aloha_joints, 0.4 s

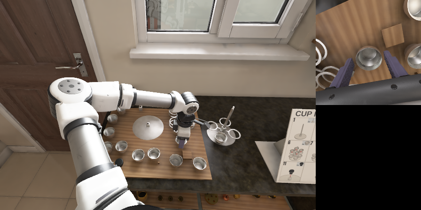R joints -24 103 106 117 85 70 22, 609 -230 49, 1 0 -100, -92 39 -1, 65. Torso joints 638. Base. Head -15 43. Camera 250 -22 635, 71 -19 -68, -26 -97 0
[-0.414, 1.799, 1.845, 2.045, 1.492, 1.223, 0.390, 0.59, 0.638, 0.000, 0.000, 0.000, -0.263, 0.749]

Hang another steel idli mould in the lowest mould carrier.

[-0.412, 1.796, 1.850, 2.043, 1.496, 1.221, 0.389, 0.40, 0.638, 0.000, 0.000, 0.000, -0.263, 0.749]
